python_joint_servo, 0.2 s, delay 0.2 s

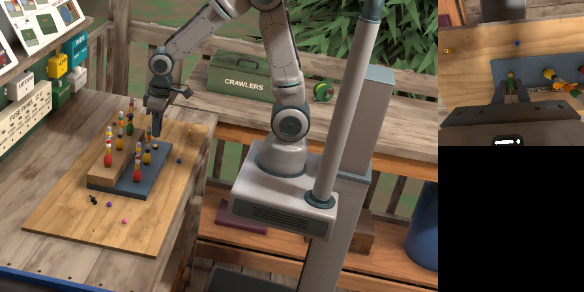R joints -7 16 4 124 -1 41 6, 448 71 98, -1 0 -100, -9 100 0, 23. Torso joints 518. Base. Camera 0 1448 865, 16 -86 -48, -96 -25 14
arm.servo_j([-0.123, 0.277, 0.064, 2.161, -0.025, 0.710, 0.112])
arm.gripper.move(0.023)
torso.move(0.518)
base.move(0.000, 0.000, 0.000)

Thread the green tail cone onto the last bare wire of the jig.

arm.servo_j([-0.125, 0.308, 0.062, 2.178, -0.029, 0.659, 0.116])
arm.gripper.move(0.000)
